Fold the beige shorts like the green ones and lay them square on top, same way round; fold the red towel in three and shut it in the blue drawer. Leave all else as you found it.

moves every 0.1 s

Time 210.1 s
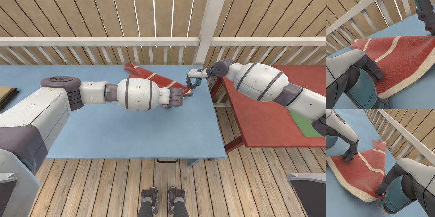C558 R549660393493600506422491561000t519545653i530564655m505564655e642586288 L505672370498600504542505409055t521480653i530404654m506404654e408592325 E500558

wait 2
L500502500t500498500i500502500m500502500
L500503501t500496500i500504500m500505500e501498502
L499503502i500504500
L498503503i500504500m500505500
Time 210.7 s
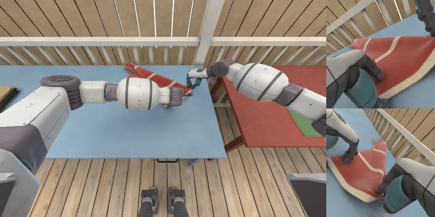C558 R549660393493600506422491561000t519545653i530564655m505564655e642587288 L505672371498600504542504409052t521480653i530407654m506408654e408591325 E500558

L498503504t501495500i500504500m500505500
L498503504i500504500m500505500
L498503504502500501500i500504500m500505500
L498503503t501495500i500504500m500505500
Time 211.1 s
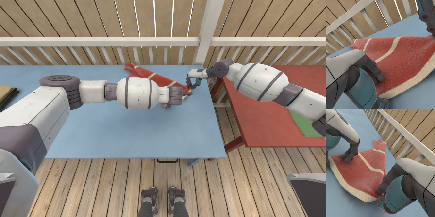C558 R549660393493600506422491561000t519545653i530564655m505564655e642587288 L505672372498600504542504409046t521479653i530412654m506413654e408591325 E500558

L498503503t500495500i500504500m500505500
L498503504502500501500t500494500i500504500m500505500
L497503504i500504500m500505500
L497503503t501493500i500503500m500505500
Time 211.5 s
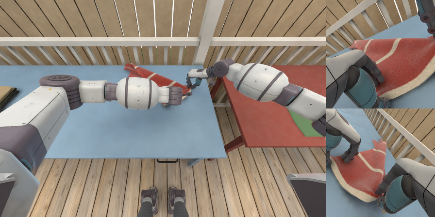C558 R549660393493600506422491561000t519545653i530564655m505564655e642587288 L505672373498600505541506409039t521477653i530417654m506419654e407591325 E500558

L497503504t501493500i500504500m500505500
L498503504502500502500t501493500i500504500m500505500
L498503504t500493499m500505500
L498504503502499501500t500492499i500504500m500505500
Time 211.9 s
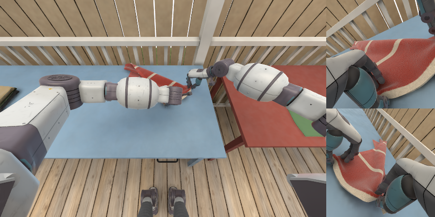C558 R549660393493600506422491561000t519545653i530564655m505564655e642587288 L504672374497600506541507409029t521473654i530421654m506425654e408591325 E500558

L497504504502499501500m500505500
L497503503502500501500t500494500i500504500m500505500
Lt500494500i500504500m500505500
Lt500494500i500504500m500505500
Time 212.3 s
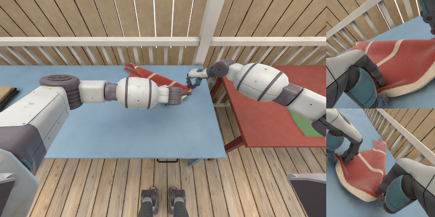C558 R549660393493600506422491561000t519545653i530564655m505564655e642587288 L504672375497600508541508409020t521468653i530426654m506431655e407591325 E500558

Lt500493500i500504500m500505500
Lt500493500i500504500m500505500
Lt500493500i500504500m500505500
Lt500493500i500504501m500504500
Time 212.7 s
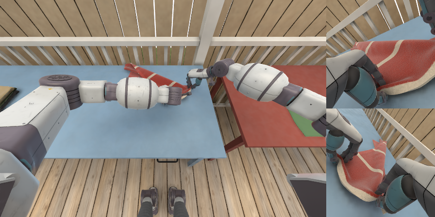C558 R549660393493600506422491561000t519545653i530564655m505564655e642587288 L503672375497600508541509409009t521463654i530430654m506437655e407591325 E500558

Lt500492499i500504500
Lt500492499i500505500
Lt500492499i500507499
Lt500492499
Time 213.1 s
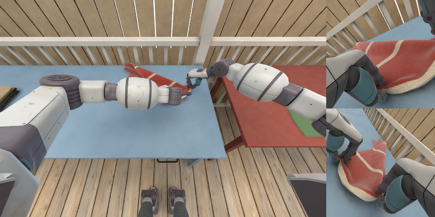C558 R549660393493600506422491561000t519545653i530564655m505564655e642587288 L503672375497600508541509409003t521459654i530434655m506438655e407591325 E500558

Lt501488497i500507497m500504498
Lt503474491i499515493m500509495
Lt505461484i499523489m501513493
Lt505460483i498525488
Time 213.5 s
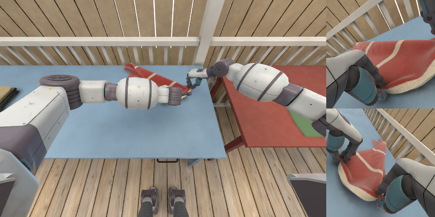C558 R549660393493600506422491561000t519545653i530564655m505564655e642587288 L503672375497600508541509409000t521457654i529435655m505439655e407591325 E500558

Li499525488m502513493
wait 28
R500498501500501500500 L498499501501501501500
R499494501501502501500 L496495502
R498490502501503501500 L494488503502502501500e493489502
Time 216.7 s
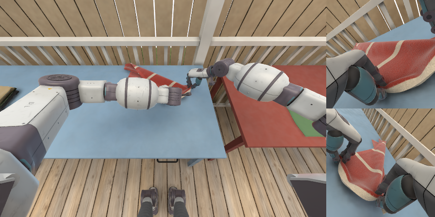C558 R549659393493600506422491562000t519545653i530564655m505564655e642586288 L503671375496599509541510409000t521456654i531436655m506439655e407590325 E500558

R498489501502503502500 L493483504502503501500e490486502
R497486501502503502500 L492479504503504501500e488485502
R497485501502504502500 L491477504503504501500e486485501
R496481503503505503500 L490472506503505501500e484482501
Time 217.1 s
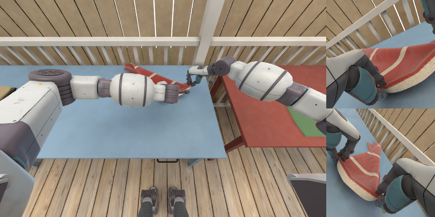C558 R548653394490599509426487566000t519545653i530564655m505564655e644585287 L500663377495599514536514408000t521456654i531436655m506439655e402584326 E500558

R496477504503506504500 L488469508503505501500e482479500
R496475504503507504500 L488466508504506502500e481477499
R495471505504508504500 L487463510505507502500e480475499
R494469506505508504500i499474488 L487459511505507502500e479473498
